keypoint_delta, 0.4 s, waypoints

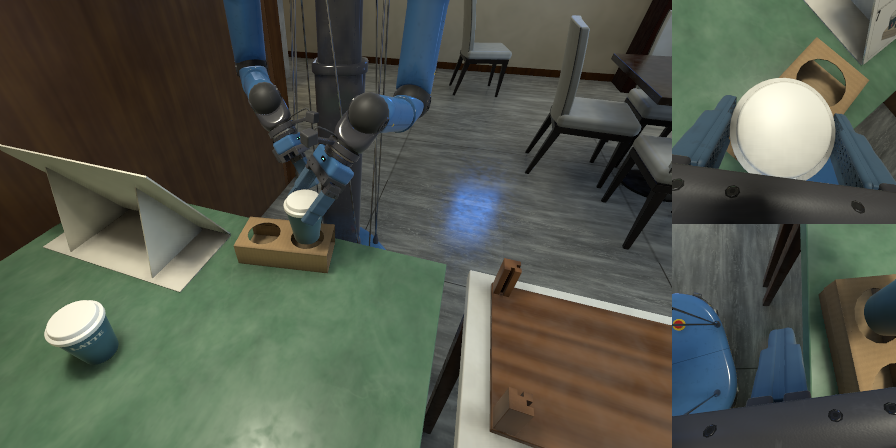R -69 450 695, 46 79 -39, -19 -34 -92, 0. L -76 409 542, -60 76 -25, -38 0 92, 82. Base. Camera 557, -1 65 76, 100 2 0

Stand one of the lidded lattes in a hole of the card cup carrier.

R500500500501501504499498496 L500543500505499489496499511
